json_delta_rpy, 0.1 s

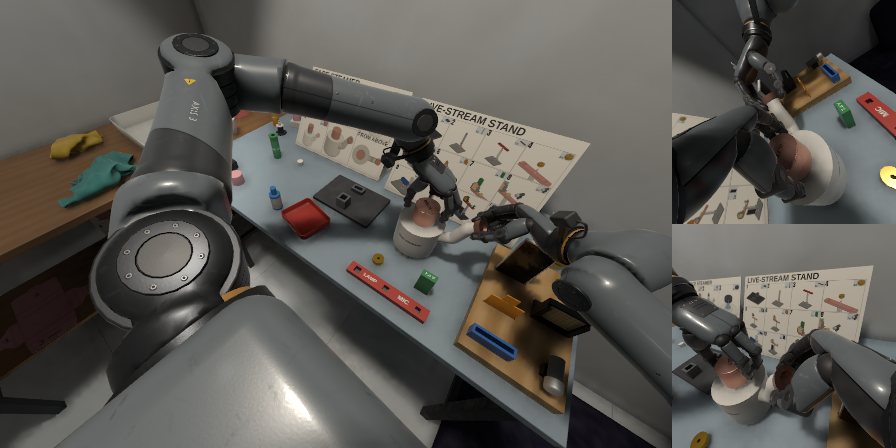R 559 35 962, -15 67 -73, 98 22 0, 26, tips 17 23 123, 25 65 124, 6 66 124, -14 61 121. L 551 155 944, 1 0 -100, -23 97 0, 72, tips 17 -2 124, 28 -91 125, 6 -91 125, -13 -40 67. Base. Head 42 50. Camera 108 53 1357, 48 43 -76, 67 -74 0

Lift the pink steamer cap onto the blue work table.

{"right": {"grip": 0.11}, "left": {"rotation": {"roll": 0.0, "pitch": 0.1, "yaw": -11.3}, "grip": 0.76}}
